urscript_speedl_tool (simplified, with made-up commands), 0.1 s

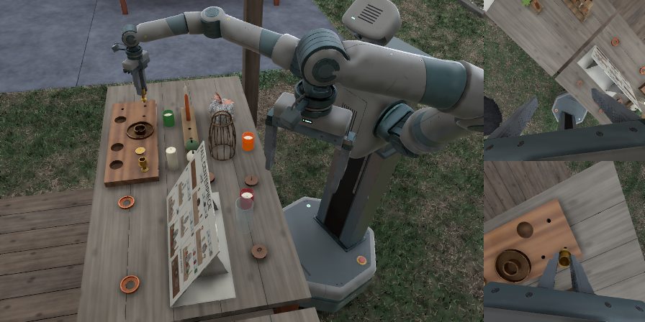R -436 950 1430, 0 100 -1, 39 1 92, 26. L 129 545 527, 1 100 0, -89 1 45, 128. Base. Camera 1065, 1 70 72, 100 -2 0

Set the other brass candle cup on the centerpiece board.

right: speedl(in_tool([0.002, 0.000, 0.007, 0.00, 0.00, 0.00]), a=5)
right: rq_move(222)
left: speedl(in_tool([0.000, 0.000, 0.000, 0.00, 0.00, 0.00]), a=5)
left: rq_move(0)
set_base([0.000, 0.000, 0.00])
